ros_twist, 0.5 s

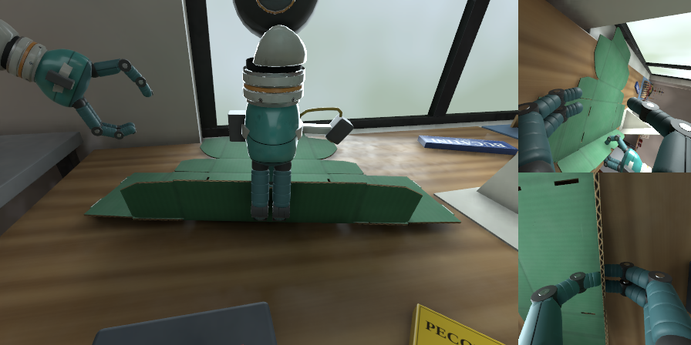R 449 -57 48, 6 -1 -100, -99 15 -6, 0, tips 0 -11 129, 12 4 129, -12 4 129. L 679 160 126, 27 -77 -57, 18 -55 82, 60, tips 0 39 138, 12 -38 138, -12 -38 139. Base. Head -7 29. Camera 198 -11 247, 86 -11 -49, -13 -99 0

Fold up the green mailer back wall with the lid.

right_twist: {linear: {x: -0.099, y: 0.042, z: 0.158}, angular: {x: 0.00, y: 0.00, z: 0.22}}
right_gripper: {position: 0.000}
right_thumb: {thumb_x: 0.000, thumb_y: 0.002, thumb_z: 0.001}
right_index: {index_x: 0.000, index_y: -0.001, index_z: 0.002}
right_middle: {middle_x: 0.000, middle_y: -0.001, middle_z: 0.002}
left_twist: {linear: {x: -0.001, y: -0.025, z: -0.112}, angular: {x: 0.00, y: 0.00, z: 0.00}}
left_gripper: {position: 0.060}
left_thumb: {thumb_x: 0.000, thumb_y: 0.000, thumb_z: 0.000}
left_index: {index_x: 0.000, index_y: 0.000, index_z: 0.000}
left_middle: {middle_x: 0.000, middle_y: 0.000, middle_z: 0.000}
cmd_vel: {linear: {x: 0.000, y: 0.000}, angular: {z: 0.000}}
head: {pan: 0.00, tilt: 0.00}
